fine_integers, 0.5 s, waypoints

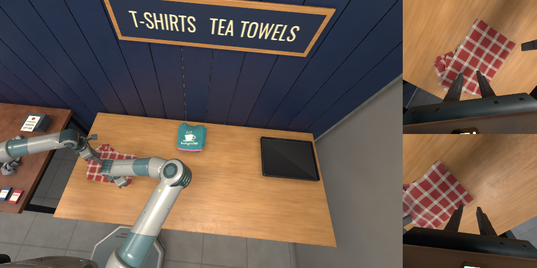R 494 -67 891, 0 9 -100, -73 -68 -6, 41. L 607 115 905, -1 -8 -100, -75 -66 6, 40. Base. Camera 278 -496 1970, 47 2 -88, 10 -99 4
49371,-6744,89055,-28091,12171,514,4052,60671,11531,90520,27933,-12503,373,4044,0,0,0

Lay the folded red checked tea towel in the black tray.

51333,-6789,88053,-30566,3717,-664,4052,66357,2912,89140,30993,-3708,-805,4044,1,-14,-1
